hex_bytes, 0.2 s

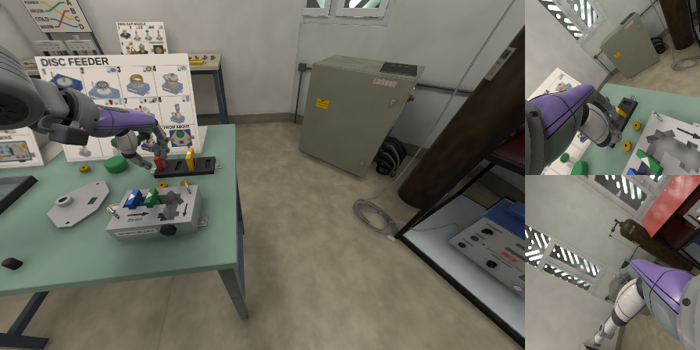R 253 -129 293, -39 -5 92, 91 11 39, 96, tips 15 -12 123, 21 106 124, 4 106 125, -13 107 122. L -237 239 308, -7 99 14, -39 10 -92, 22, tips 15 -29 124, 24 -65 126, 6 -65 125, -10 -40 66. Base. Head -7 43. Camera 367, 0 69 73, 100 0 0

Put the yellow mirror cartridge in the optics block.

8008008008008008000008008008008008008008008008008008008007DD70581A7AC8A235BC68800800800800800800800800800800800800800800800800800
